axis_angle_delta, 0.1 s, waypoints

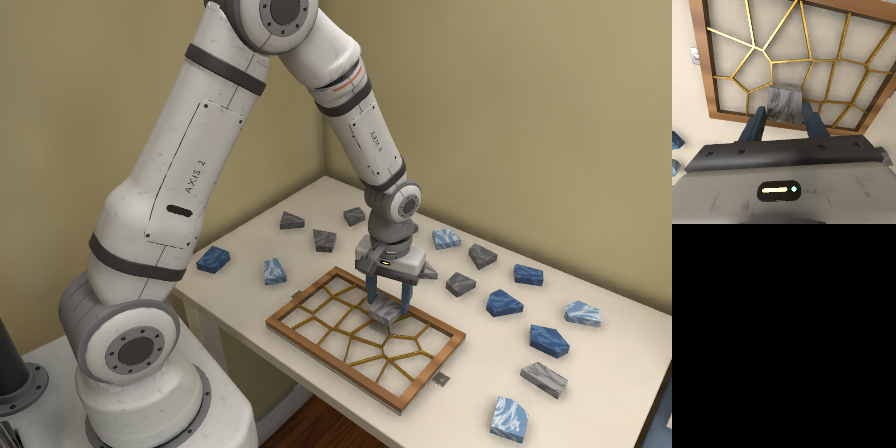R 487 -26 64, 0 1 -100, -42 91 0, 52. Camera -22 -525 729, 51 64 -57, 77 -64 -3

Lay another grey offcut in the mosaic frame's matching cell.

position: -3.5 -4.8 -0.1; rotation: -0.11 -0.12 0.99 1.7; gripper: 4.2
